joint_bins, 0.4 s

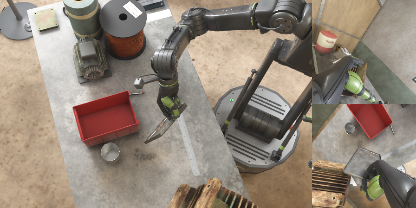R joints 7 56 18 104 79 -96 128, 445 -395 324, 52 76 -40, -11 -40 -91, 0, tips 18 41 106, 19 55 108, 6 45 63, -10 43 56, -22 42 51. L joints 72 21 -58 141 20 -96 139, 407 -48 551, 40 -86 -31, -91 -41 -4, 96, tips 15 12 123, 21 -106 124, 4 -106 125, -13 -107 122, -28 -104 102. Torso joints 454. Camera 784 -346 1355, -33 -12 -94, -44 90 4

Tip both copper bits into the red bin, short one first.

117 130 156 124 113 134 150 0 128 128 129 128 128 127 128 128 128 128 128 128 128 128 128 128 128 128 128 128 128 128 255 128 128 128 128 128 128 128 128 128 128 128 128 128 128 128 128
